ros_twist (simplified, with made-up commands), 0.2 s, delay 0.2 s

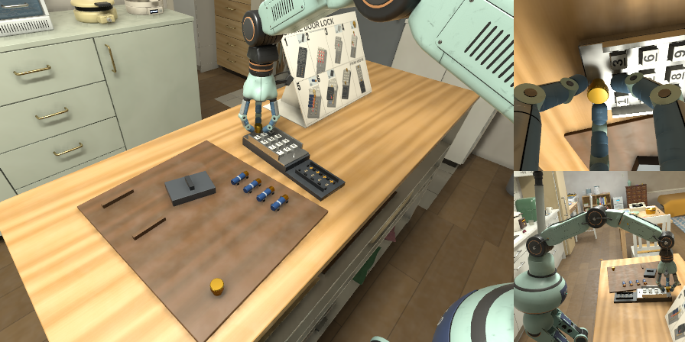R 625 -159 55, 0 0 -100, -71 70 0, 28, tips 0 -22 147, 19 11 147, -19 11 147. Base. Camera 144 361 467, 52 -57 -63, -71 -70 4

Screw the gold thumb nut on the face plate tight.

twist: {linear: {x: 0.000, y: 0.000, z: 0.000}, angular: {x: 0.00, y: 0.00, z: 0.06}}
gripper: {position: 0.016}
thumb: {thumb_x: 0.000, thumb_y: 0.006, thumb_z: 0.000}
index: {index_x: 0.000, index_y: 0.000, index_z: 0.000}
middle: {middle_x: 0.000, middle_y: 0.000, middle_z: 0.000}
cmd_vel: {linear: {x: 0.000, y: 0.000}, angular: {z: 0.00}}
